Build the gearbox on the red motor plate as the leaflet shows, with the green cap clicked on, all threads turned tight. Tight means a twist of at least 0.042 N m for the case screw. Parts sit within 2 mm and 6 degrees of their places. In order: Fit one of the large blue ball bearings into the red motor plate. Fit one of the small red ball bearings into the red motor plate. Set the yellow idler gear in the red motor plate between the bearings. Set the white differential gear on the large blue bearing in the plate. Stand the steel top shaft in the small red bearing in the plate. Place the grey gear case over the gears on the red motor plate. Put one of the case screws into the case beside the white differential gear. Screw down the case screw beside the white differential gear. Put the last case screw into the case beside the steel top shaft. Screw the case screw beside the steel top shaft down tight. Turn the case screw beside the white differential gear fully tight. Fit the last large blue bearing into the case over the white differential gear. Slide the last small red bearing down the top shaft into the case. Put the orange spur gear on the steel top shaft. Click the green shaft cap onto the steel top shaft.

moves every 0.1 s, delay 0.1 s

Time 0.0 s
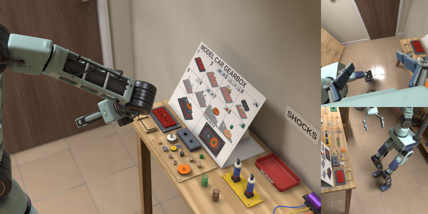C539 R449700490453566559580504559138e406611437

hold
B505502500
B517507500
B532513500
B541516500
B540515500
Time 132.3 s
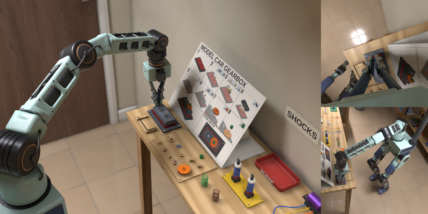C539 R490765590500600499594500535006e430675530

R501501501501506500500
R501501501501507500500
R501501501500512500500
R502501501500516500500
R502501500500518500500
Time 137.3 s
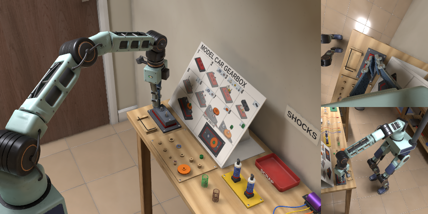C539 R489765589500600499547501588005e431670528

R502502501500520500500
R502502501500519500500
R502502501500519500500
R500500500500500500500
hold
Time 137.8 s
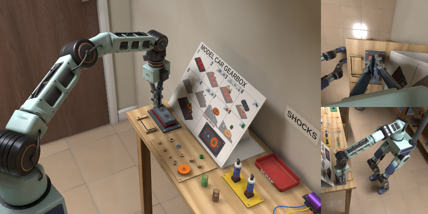C539 R489765590500600499564501576005e431671529

hold
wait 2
R500501500500502500500
R501501501500508500500
R501501501500515500500
R501501501500519500500
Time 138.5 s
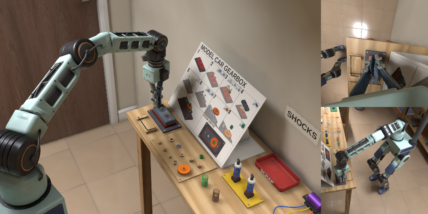C539 R489765590500600499570501572005e431672529

R501501501500520500500
R501501501500520500500
R502502501500520500500
R502502501500520500500
R502502501500520500500
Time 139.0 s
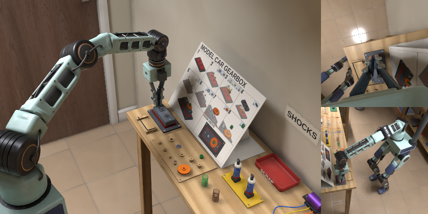C539 R490765590500600499591501542006e431674529

R502502501500520499500
R502502501500519499500
R501502501500511500500
R501502501500504500500
hold
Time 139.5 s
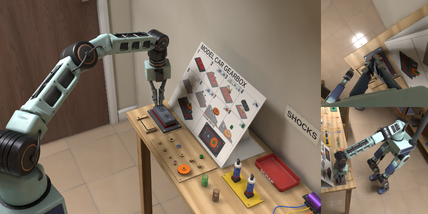C539 R490765590500600499599500515005e431675530

hold
R501502501500500500524
R500501501
hold
R500499500
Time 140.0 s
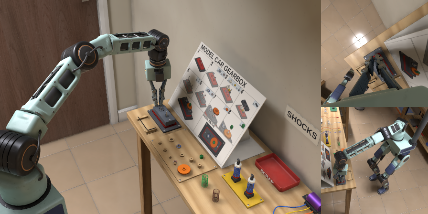C539 R490765590500600499599500515017e431675530

R500496500
R501490499
R503479494501501500500
R506474485500503500500
R511483469500505500500
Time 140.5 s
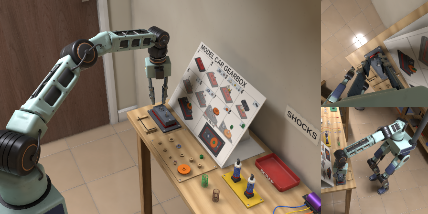C539 R491759589500600499599500514030e430669528

R515498455500507500500
R517505449500508500500e496476490
R517505450500508500500e499482491
R517505450499508500500
R518505450499508500500
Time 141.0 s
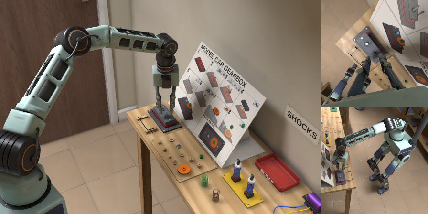C539 R499758564500600500600500500030e429656522

R518506449499508500500
R517507450499508500500
R515509457500507500500
R512513466500506500500
R506514481
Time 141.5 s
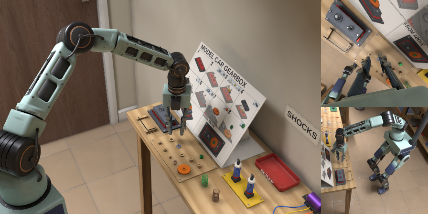C539 R509763537500600500599500485030e434651516

R502513492499501500500
R500507499
hold
hold
hold
hold
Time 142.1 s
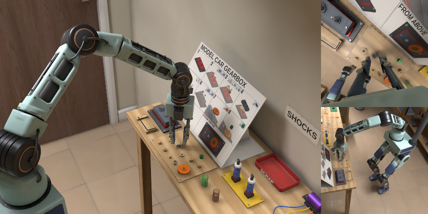C539 R510766535500600499599500484030e436653516

R501507500500500500493
R501513500
R500514500
R500511500
R499507500
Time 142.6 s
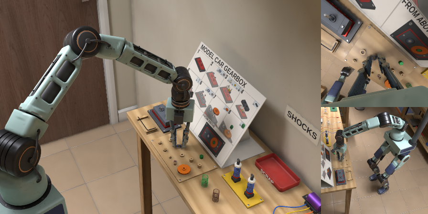C539 R510772535500600499599500484023e437655517

hold
hold
R500501501500500500491
hold
hold
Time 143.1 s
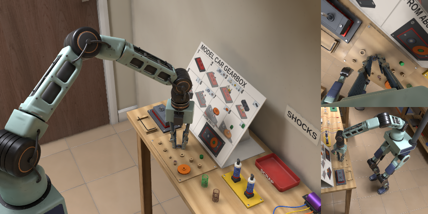C539 R510772535500600499599500484019e437655517

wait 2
R500498500
R500493500
R499482502
R497474507
R492476522
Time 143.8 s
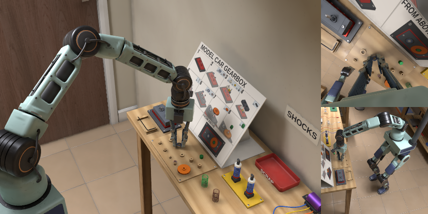C539 R509767536500600499599500484018e435652516

R488483536
R485489545
R485492546
R485493546e490514514
R484492547
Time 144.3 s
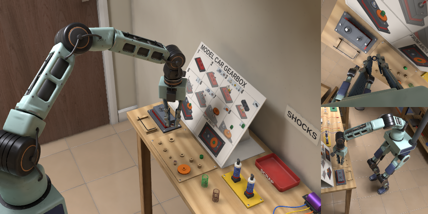C539 R502759557500600499599500484018e429656523

R484492547
R485494544
R487502537
R491509528
R495512516
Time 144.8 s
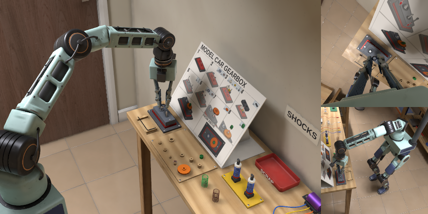C539 R494757580500600498599499484018e428666528

R498511506
R500507500
hold
hold
hold
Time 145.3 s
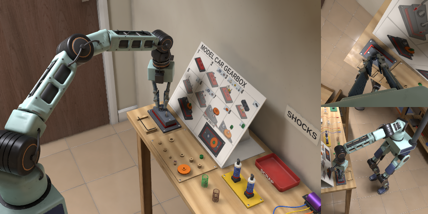C539 R494761582500600499599500484018e428668528

hold
R501502500
R501505500
R500506500
R500505500
R500503500
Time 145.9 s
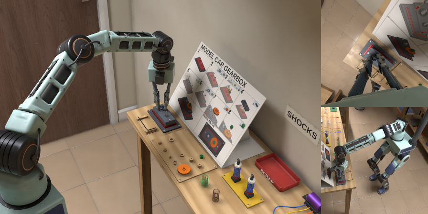C539 R494763582500600499599500484018e428669529

R500503500
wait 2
R500502500500500500510
R500502500500500500506
R500501500
hold
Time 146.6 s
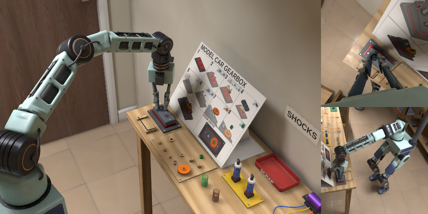C539 R494763582500600499599500484025e428669529

R500497500
R500496500
R500494500
R500494500
hold
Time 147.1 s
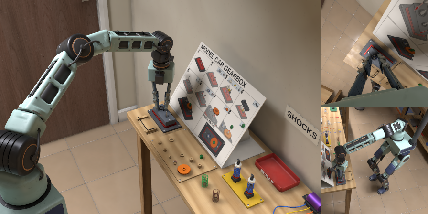C539 R494761582500600499599500484025e428667528

hold
hold
R500501500500500500488
hold
R500501500
R500502500
